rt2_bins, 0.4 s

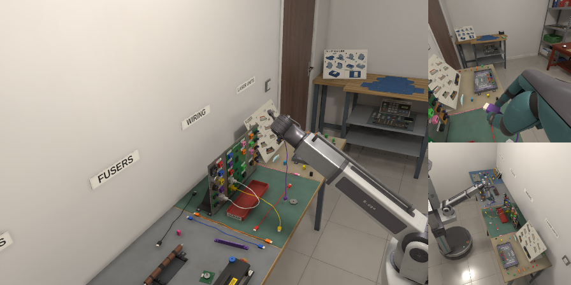R 596 -328 1257, 46 -45 -76, -70 -72 0, 0, tips 19 35 123, 16 62 122, 7 33 71, -8 29 64, -17 31 57. Base. Camera 373 1015 1964, 34 -81 -47, -93 -35 -6

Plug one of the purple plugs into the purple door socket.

0 128 128 128 128 128 128 255 128 128 128 128 128 128 128 128 129 128 128 128 128 128 128 128 128 128
